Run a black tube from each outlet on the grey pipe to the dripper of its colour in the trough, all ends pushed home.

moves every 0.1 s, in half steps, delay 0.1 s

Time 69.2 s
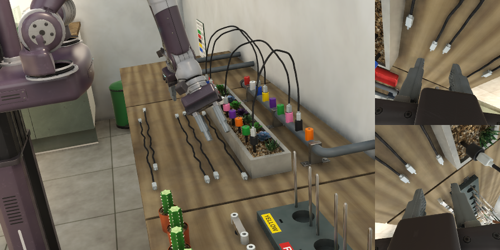C523 R504623518530580448594465500042e467511542 L476628627493587549407512465042e456512603

R469524475477488526500 L483514521520514516500
R471524476477488528500 L482514519520514516500
R474528479477488528500 L483516517520514516500
R475532482480488525500 L485522516518512515500
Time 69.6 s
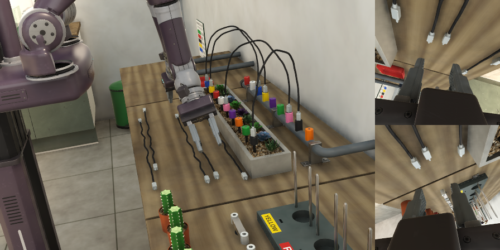C523 R498629513519575437598486513042e471519545 L473631632489578562403505476042e459520600

R479536483483490521500 L488526515517510513500
R483530487488494515500 L491524512512506509500
R488524493495496509500 L493520508507504505500
R494512498499498504500 L494510504
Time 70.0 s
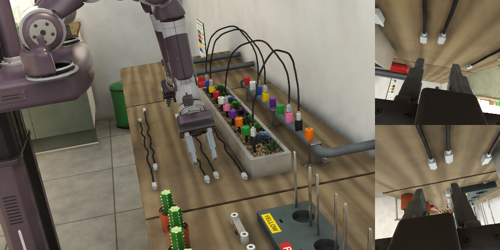C523 R495636510514571431598499519042e474527546 L471636634486571569402500481042e460529598

hold
R498498499
hold
R498498499500500500483 L498500499500500500483
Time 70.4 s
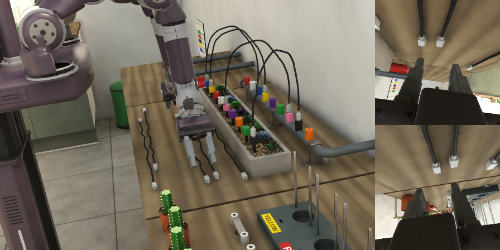C523 R495637510514571431598500519042e474528546 L471637634487571570402500481042e460529598

R498504499 L500506500
R498512499498500499500 L500516500
R497524501498502499500 L499526502e511526500
R497532501 L499534502500502500500e514532497
